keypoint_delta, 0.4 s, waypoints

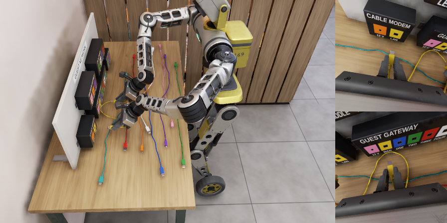R -251 979 1037, -71 71 -1, -1 0 100, 14. L -246 980 863, -71 71 -3, -4 0 100, 14. Base. Camera 1039, 0 72 70, 100 0 0

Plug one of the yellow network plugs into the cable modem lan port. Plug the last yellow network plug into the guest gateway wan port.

R458500496500500511500501485 L458499500500501487499501513 B499500500
